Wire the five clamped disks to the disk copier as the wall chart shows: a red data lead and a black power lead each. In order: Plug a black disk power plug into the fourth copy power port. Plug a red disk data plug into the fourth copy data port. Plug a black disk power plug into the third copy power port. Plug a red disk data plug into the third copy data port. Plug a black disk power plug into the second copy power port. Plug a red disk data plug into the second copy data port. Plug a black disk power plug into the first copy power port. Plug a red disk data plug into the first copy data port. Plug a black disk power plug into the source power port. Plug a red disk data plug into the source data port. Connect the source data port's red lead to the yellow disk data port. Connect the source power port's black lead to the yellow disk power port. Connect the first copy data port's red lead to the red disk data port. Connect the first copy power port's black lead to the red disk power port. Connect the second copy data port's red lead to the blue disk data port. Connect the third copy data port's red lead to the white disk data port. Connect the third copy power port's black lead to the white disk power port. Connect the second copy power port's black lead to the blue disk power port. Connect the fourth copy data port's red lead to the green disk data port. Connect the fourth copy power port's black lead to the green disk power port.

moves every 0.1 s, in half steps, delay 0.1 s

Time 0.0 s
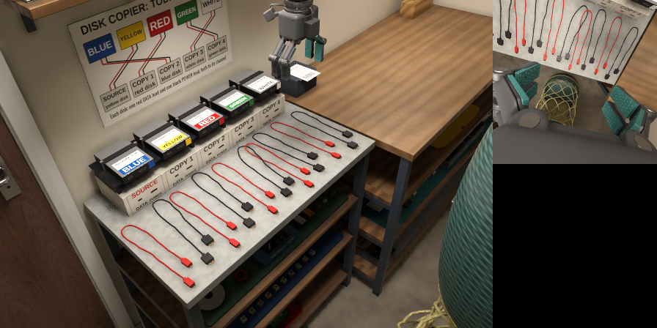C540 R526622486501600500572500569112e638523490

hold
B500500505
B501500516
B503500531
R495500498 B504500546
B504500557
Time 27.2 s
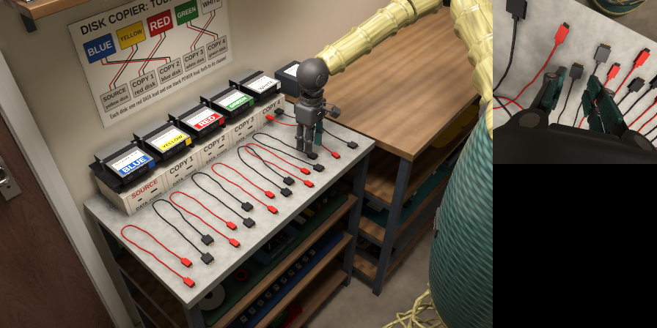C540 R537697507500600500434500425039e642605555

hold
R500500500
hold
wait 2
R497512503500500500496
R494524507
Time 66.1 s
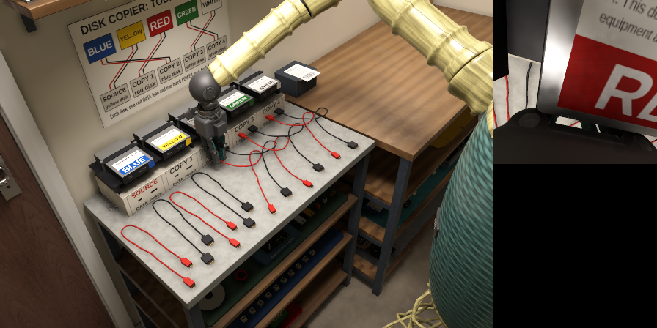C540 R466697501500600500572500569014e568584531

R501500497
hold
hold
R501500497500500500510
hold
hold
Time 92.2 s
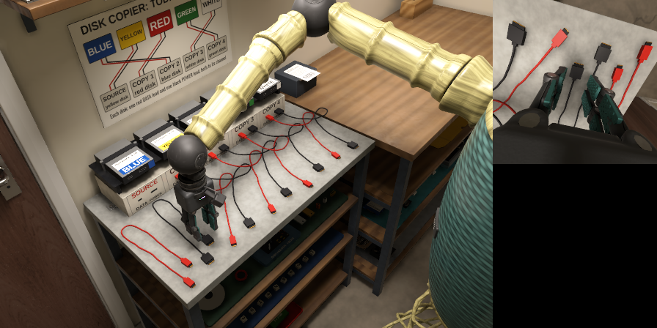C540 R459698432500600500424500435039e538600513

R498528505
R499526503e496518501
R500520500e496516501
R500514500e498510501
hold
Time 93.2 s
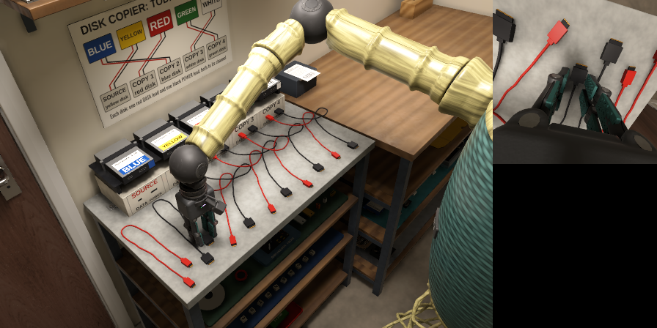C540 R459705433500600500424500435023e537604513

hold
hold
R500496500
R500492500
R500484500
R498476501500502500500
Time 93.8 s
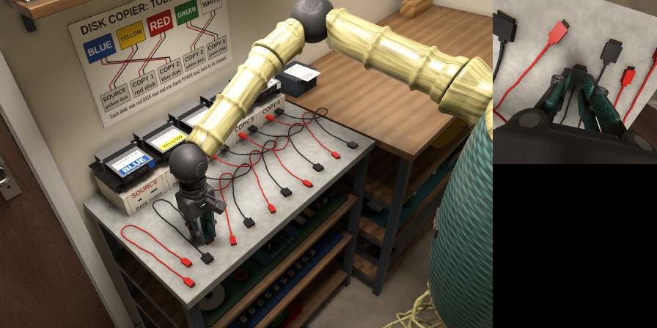C540 R459704433500600500424500435023e538603513

R495466504500520500500
R492462507500544500500e507478502
R489462511500564500500e506476500
R485464517500578500500e507470497
R480468521499586498500e503472492
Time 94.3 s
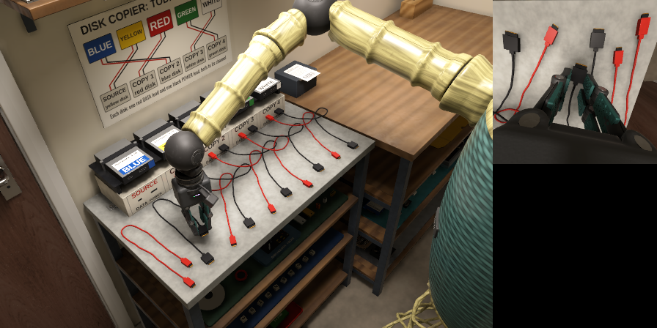C540 R457695435500600500405500469023e540596513

R477474522499592498500e503474492
R474480526500596500500e501476491
R472488528500598500500e497478488
R471490529500600500500e497480488
R471496529500600500500e494482485
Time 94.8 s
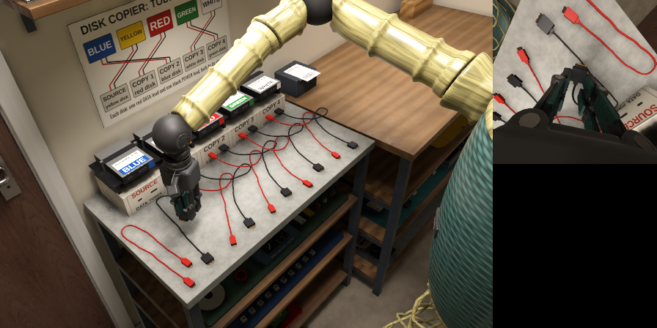C540 R450689442500600500417500556023e540590510

R471500531500602500500e494484485
R471502531500602500500e495486487
R471508529500600500500e491488484
R471510529500598500500e488488481
R471512529500594500500e488492481
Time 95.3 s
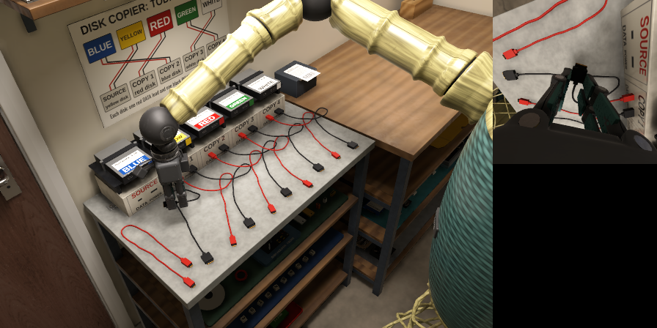C540 R441690450500600500500500600023e537587506

R472512528498588501500e489494483
R474516527500580500500e489496483
R476516527500570500500e487498484
R478516521501544502500e489506489
R481512518501518502500
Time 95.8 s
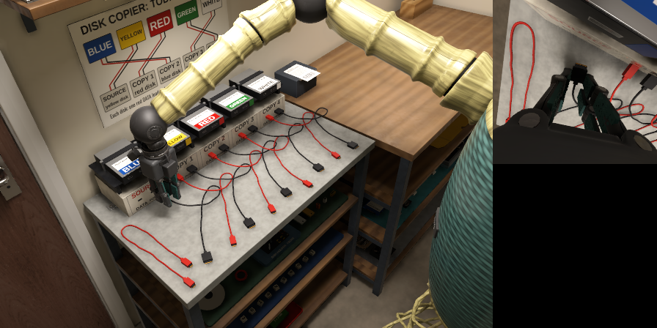C540 R434694458500600500568500573023e534587502

R486510514
R491508510
R494506507500500500500
R497502503
hold
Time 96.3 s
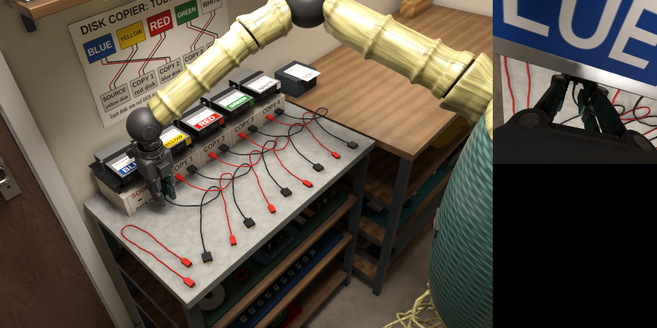C540 R431696461500600500572500570023e533589501

R500500500
hold
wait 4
R496500501499504496500
R493502503500506494500
R491502506
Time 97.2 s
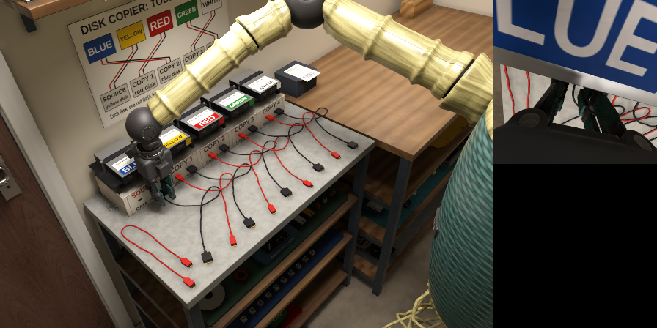C540 R430697462502600499573499569023e532590500

R492500507
R493498509500500500500
R493500509
R489500511
R486500514
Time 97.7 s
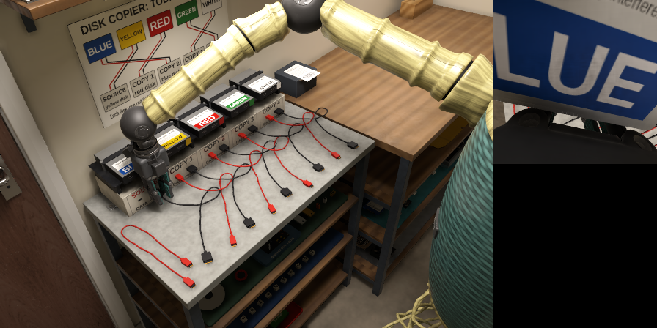C540 R429697463503600499573498568023e531592500

R486500514
hold
R495500504
R500500500
R502500499
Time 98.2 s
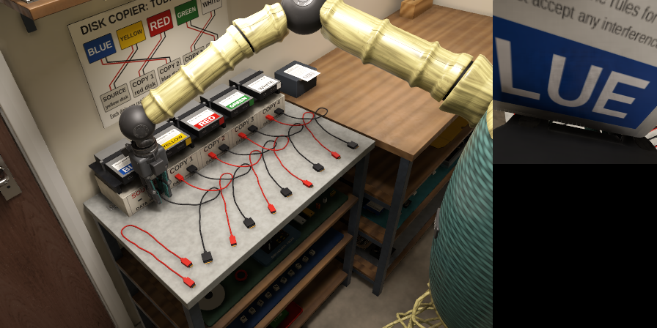C540 R428697464503600499573499568023e531592500

hold
hold
R500500500500502500510
hold
hold
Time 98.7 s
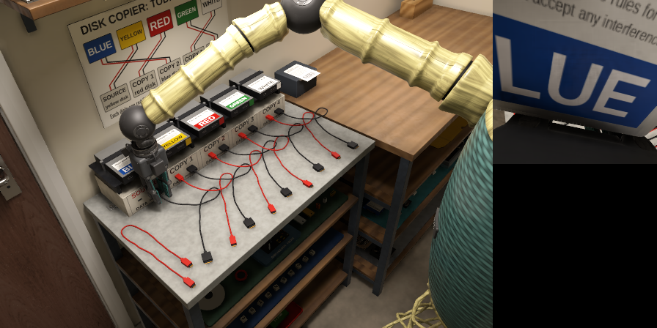C540 R428697464503600499573499568033e531591500

hold
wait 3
R502496499
R502492499
R503482497e504496505
R505474491500500500497
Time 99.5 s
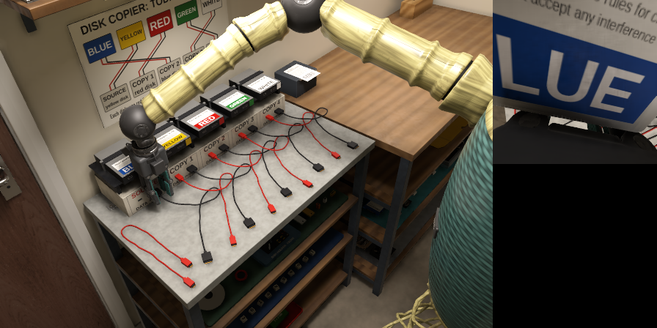C540 R428696464503600499574499568033e531590500

R511466485
R518464476500494500500
R520468468500472500500
R523478465500448500500e507492506
R522484463500432500500e506502510
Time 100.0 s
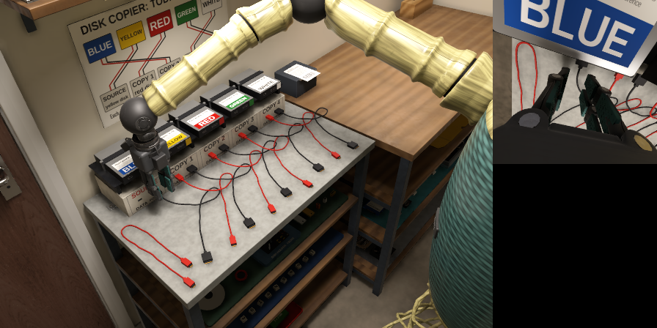C540 R432687458502600500563499578030e534585501

R522488457500422500500e504506509
R521490455500414500500e500508506
R519494456500410500500e500508504
R518498454501408502500e497512503
R518500454501406502500e498516505
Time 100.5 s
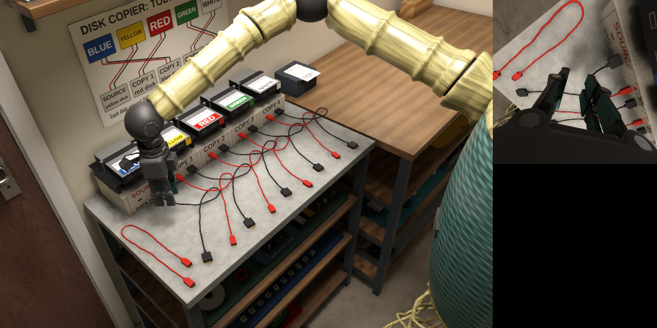C540 R438685446502600502488499599030e535587503

R516502455500404500500e495520504
R516504453500402500500e494520502
R514504454498402501500e492522501
R515508455498402501500e492524501
R513510456500404500500e488524496
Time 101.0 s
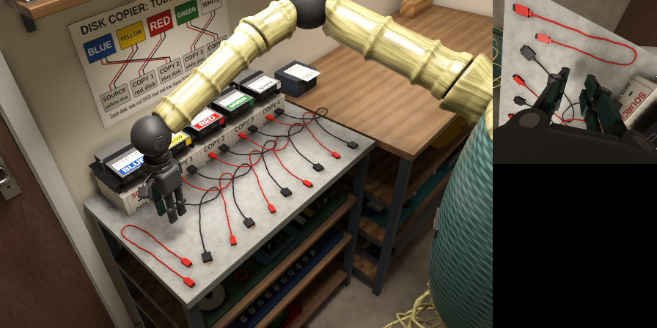C540 R442686433500600501413499549030e533592503

R514510454500406500500e487524494
R511512452500406500500e486524493
R510516455500412500500e486524491
R510520460500418500500e486526491
R510524460500424500500e486528491
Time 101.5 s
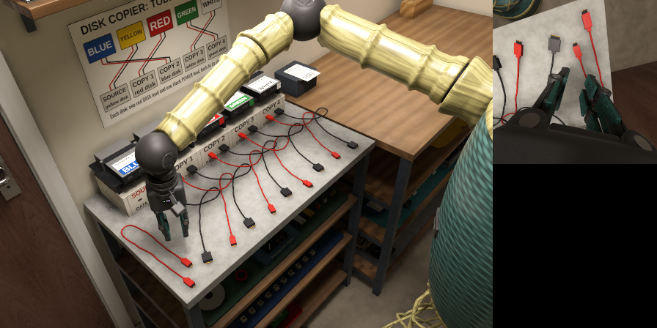C540 R446690421499600501407500463030e529599501

R507524469500436500500e486528491
R504524477500450500500
R501520487500472500500
R502516493500490500500
R502512495
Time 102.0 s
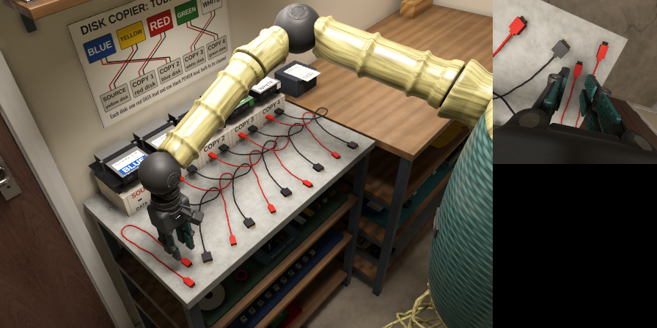C540 R447696415500600501434500425030e526604498

R501508497
hold
hold
hold
R500500500
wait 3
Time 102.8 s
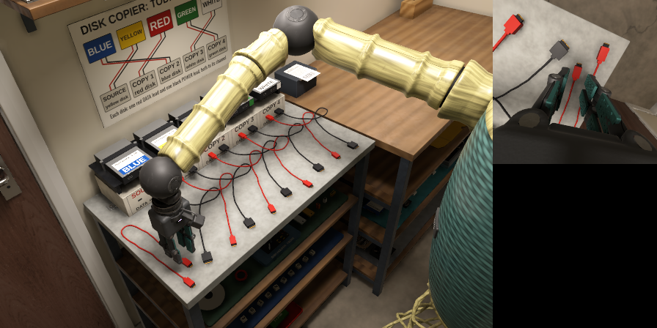C540 R447697414500600500433500425030e526604498

R497512503500498500496
R494524507
R495528504e496522501
R498526501
R502520499
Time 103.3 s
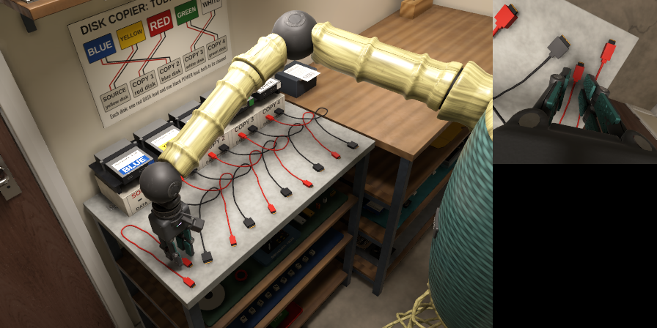C540 R446703415500600500434500425026e525608498

R501514497
hold
R500502500
R500500500500500500474
R500500500
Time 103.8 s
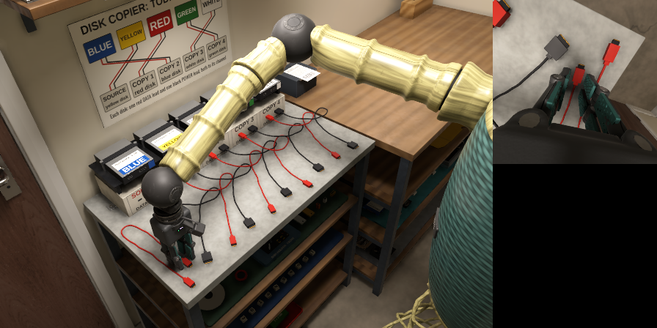C540 R446705415500600500434500425021e525609498

R500500500
hold
hold
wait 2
R500496500
R500492500
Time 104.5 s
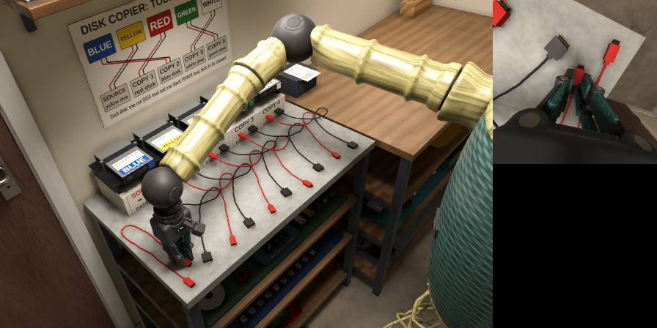C540 R446705415500600500434500425014e525609498

R500484500
R499474503500502500500
R497464508500522500500e506482504
R494460513500546500500e509478507
R490462519499566498500e510472504
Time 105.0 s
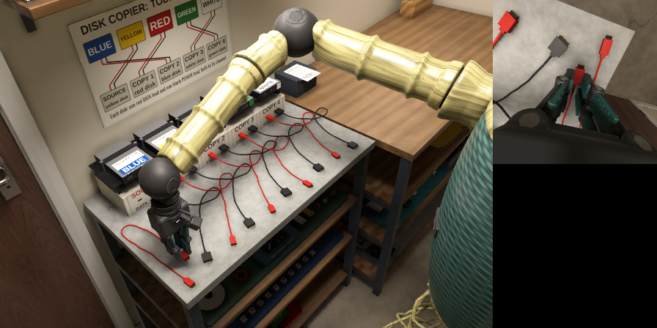C540 R445697417500600500422500438014e526604499

R486464525499582498500e510470503
R484470530499590498500e510470503
R481476533500596500500e510472503
R480484536500600500500e509476501
R479488539500602500500e509476501
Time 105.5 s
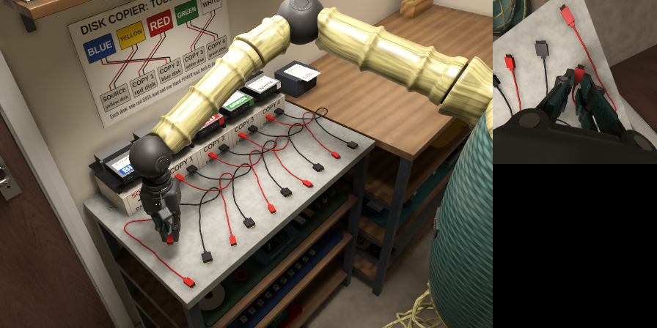C540 R441690426500600500402500521014e529597500

R479492539500604500500e506478498
R477496539500608500500e505478496
R477500539500608500500e502482493
R478504537499604498500e501482491
R476506537500604500500e498486490
